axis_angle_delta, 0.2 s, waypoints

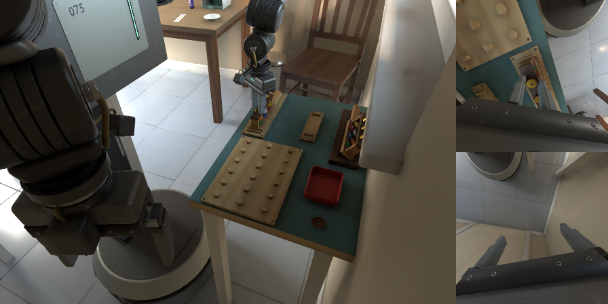R 480 -370 273, 0 0 -100, 88 47 0, 110. L 381 278 73, 0 0 -100, -85 52 0, 27. Camera 696 -455 588, -39 64 -66, 88 48 -5

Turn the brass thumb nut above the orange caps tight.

right position: 0.0 0.0 0.0
left position: 0.1 0.0 0.0; rotation: 0.00 0.00 1.00 32.5
